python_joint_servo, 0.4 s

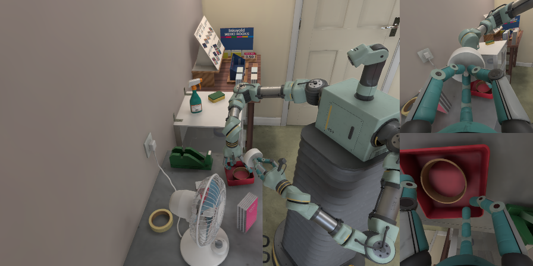R joints 71 55 -85 108 -135 100 -104, 453 -295 52, 0 0 -100, 60 -80 0, 71, tips 0 -101 137, 13 8 147, -13 8 147. L joints 45 30 -50 110 -82 40 -133, 456 -75 272, 5 -100 -1, -96 -5 26, 6, tips 0 10 146, 10 -6 146, -10 -6 146. Torso joints 477. Base. Camera 959 619 1107, -28 -74 -62, -91 41 -8
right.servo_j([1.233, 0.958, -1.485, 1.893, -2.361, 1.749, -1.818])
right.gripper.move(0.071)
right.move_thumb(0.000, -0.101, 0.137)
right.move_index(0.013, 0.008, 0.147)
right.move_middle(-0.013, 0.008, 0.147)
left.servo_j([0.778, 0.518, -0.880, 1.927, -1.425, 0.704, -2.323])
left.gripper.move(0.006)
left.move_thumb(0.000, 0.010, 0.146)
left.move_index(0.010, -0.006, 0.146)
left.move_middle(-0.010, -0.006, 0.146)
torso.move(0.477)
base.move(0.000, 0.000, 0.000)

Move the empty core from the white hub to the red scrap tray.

right.servo_j([1.356, 1.006, -1.463, 1.920, -2.308, 1.853, -1.844])
right.gripper.move(0.073)
right.move_thumb(0.000, -0.102, 0.136)
left.gripper.move(0.000)
left.move_thumb(0.000, 0.002, 0.142)
left.move_index(0.000, 0.000, 0.141)
left.move_middle(0.000, 0.000, 0.141)
